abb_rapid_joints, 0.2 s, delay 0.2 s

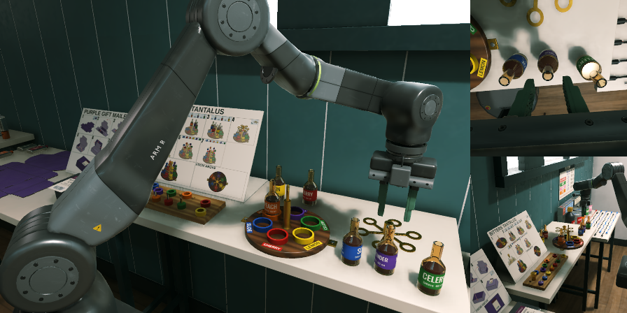R joints 37 48 57 0 74 -38, 516 -430 147, 0 0 -100, 0 -100 0, 38. Torso joints 476. Base. Camera -147 -441 494, 81 47 -35, 49 -87 -2
MoveAbsJ [37.4,48.4,57.5,0.3,73.9,-37.5], vmax, fine, tool0;
g_MoveTo 37.6;
Set_torso [476.0];
Set_base [0.0,0.0,0.0];

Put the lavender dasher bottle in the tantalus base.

MoveAbsJ [37.3,50.5,59.7,0.3,69.6,-37.4], vmax, fine, tool0;
Set_base [-0.2,0.1,0.0];
